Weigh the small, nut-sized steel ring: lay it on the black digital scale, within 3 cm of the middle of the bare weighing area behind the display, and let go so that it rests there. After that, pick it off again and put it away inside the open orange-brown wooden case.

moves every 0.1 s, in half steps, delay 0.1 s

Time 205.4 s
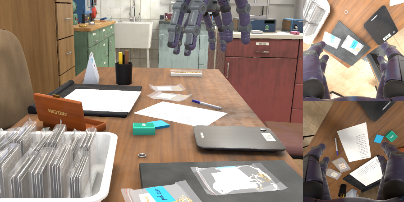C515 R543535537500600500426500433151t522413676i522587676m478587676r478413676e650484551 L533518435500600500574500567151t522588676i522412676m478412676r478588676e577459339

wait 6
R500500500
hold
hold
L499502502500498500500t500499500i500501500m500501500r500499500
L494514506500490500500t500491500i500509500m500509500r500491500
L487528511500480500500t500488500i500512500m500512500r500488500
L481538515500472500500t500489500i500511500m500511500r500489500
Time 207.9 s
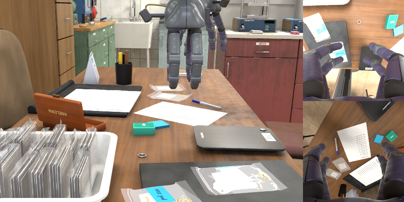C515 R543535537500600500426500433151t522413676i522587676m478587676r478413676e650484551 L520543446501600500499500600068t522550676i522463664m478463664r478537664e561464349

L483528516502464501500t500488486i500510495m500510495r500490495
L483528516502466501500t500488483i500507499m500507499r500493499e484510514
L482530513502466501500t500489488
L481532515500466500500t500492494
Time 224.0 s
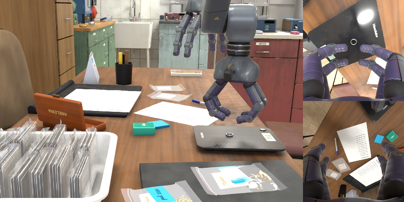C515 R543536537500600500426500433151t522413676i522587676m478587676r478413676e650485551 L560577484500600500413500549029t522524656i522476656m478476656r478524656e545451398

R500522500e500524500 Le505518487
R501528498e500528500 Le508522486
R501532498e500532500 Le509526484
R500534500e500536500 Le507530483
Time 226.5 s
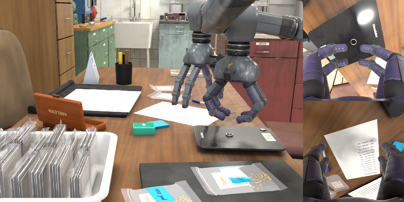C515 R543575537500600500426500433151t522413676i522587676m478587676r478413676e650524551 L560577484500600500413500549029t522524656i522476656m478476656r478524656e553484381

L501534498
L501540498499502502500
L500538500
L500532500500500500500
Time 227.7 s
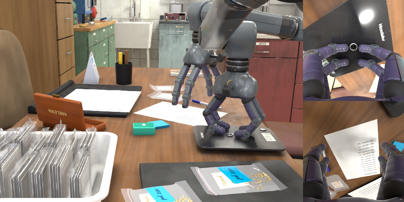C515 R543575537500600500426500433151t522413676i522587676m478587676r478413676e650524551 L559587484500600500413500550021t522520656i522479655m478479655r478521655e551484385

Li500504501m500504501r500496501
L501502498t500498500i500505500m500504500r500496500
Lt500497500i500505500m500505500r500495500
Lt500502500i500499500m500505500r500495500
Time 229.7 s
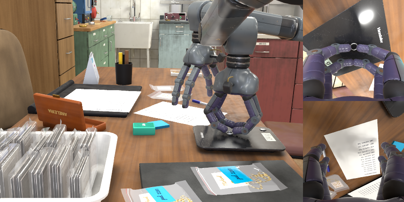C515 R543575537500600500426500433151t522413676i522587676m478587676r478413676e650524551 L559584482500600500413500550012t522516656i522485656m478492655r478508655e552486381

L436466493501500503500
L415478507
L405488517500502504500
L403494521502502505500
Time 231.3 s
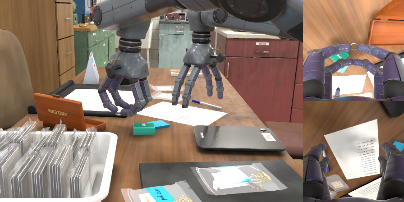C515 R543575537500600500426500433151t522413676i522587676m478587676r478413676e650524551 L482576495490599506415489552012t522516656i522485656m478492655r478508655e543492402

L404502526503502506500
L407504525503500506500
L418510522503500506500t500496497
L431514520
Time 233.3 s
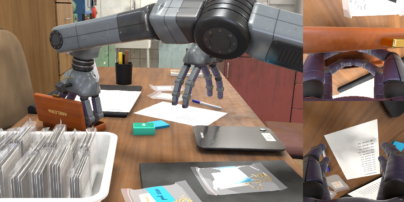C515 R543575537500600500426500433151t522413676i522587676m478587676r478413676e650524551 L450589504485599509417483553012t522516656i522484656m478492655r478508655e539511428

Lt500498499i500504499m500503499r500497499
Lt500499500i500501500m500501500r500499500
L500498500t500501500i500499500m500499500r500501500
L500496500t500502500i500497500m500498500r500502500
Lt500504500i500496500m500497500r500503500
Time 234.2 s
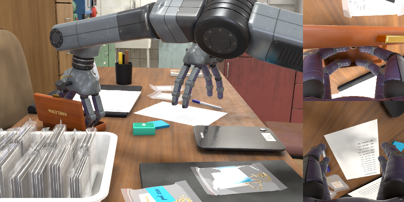C515 R543575537500600500426500433151t522413676i522587676m478587676r478413676e650524551 L450588504485598509417483553025t522522656i522478656m478482656r478518656e539510428

L503454499
L512440499
L522432501
L536432501
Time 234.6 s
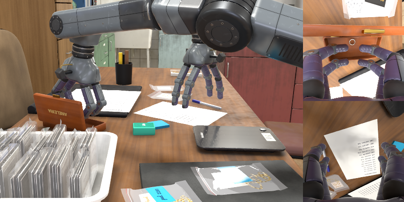C515 R543575537500600500426500433151t522413676i522587676m478587676r478413676e650524551 L451579504485598509417483553025t522522656i522478656m478478656r478522656e540506427

L549440501
L556450501
L556458501
L545468501
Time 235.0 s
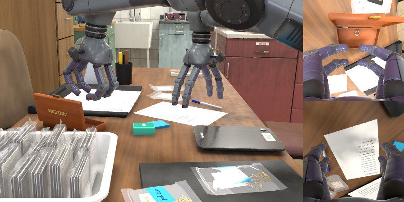C515 R543575537500600500426500433151t522413676i522587676m478587676r478413676e650524551 L461566504485598509417482553025t522522656i522478656m478478656r478522656e543495420

L531478501e501490480
L516490500
hold
hold
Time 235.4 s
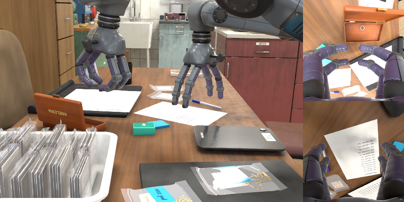C515 R543575537500600500426500433151t522413676i522587676m478587676r478413676e650524551 L468561504485598509417482552025t522522656i522478656m478478656r478522656e545491415

hold
hold
hold
hold
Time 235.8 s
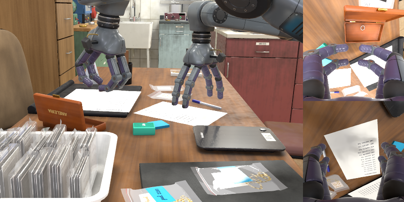C515 R543575537500600500426500433151t522413676i522587676m478587676r478413676e650524551 L468561504485598509417483553025t522522656i522478656m478478656r478522656e545491416

hold
hold
hold
hold
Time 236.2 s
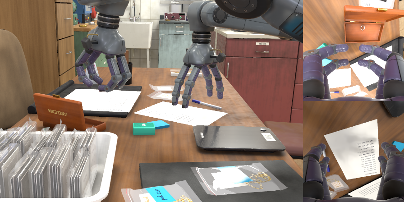C515 R543575537500600500426500433151t522413676i522587676m478587676r478413676e650524551 L468561504485599509417483553025t522522656i522478656m478478656r478522656e545491416

hold
hold
hold
hold
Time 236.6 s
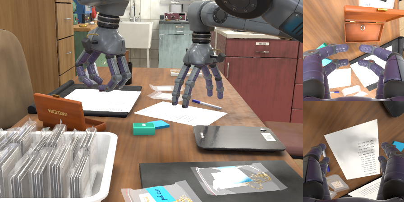C515 R543575537500600500426500433151t522413676i522587676m478587676r478413676e650524551 L468561504485599509417483553025t522522656i522478656m478478656r478522656e545491416

done
